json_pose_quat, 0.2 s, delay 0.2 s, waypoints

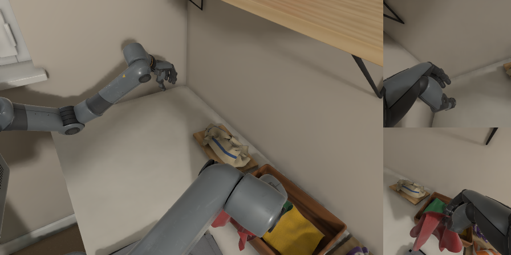R 681 -262 227, -4 34 -94, 97 23 4, 0, tips 17 42 121, 24 57 124, 6 58 125, -13 52 121. L 690 369 184, 18 10 -98, -83 -51 -21, 36, tips 17 -20 124, 26 -73 125, 6 -74 124, -15 -74 121. Camera 405 -538 740, 31 70 -64, 92 -38 3
{"right": {"position": [0.681, -0.262, 0.227], "rotation": [0.125, -0.608, -0.774, -0.123], "gripper": 0.000, "thumb": [0.017, 0.042, 0.121], "index": [0.024, 0.057, 0.124], "middle": [0.006, 0.058, 0.125], "ring": [-0.013, 0.052, 0.121]}, "left": {"position": [0.690, 0.369, 0.184], "rotation": [0.090, -0.869, 0.484, -0.054], "gripper": 0.036, "thumb": [0.017, -0.020, 0.124], "index": [0.026, -0.073, 0.125], "middle": [0.006, -0.074, 0.124], "ring": [-0.015, -0.074, 0.121]}}

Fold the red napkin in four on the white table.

{"right": {"position": [0.670, -0.243, 0.226], "gripper": 0.001, "thumb": [0.020, 0.056, 0.115], "index": [0.023, 0.046, 0.120], "middle": [0.006, 0.053, 0.122], "ring": [-0.013, 0.053, 0.121]}, "left": {"position": [0.691, 0.370, 0.185], "thumb": [0.017, -0.021, 0.124], "middle": [0.006, -0.073, 0.124]}}
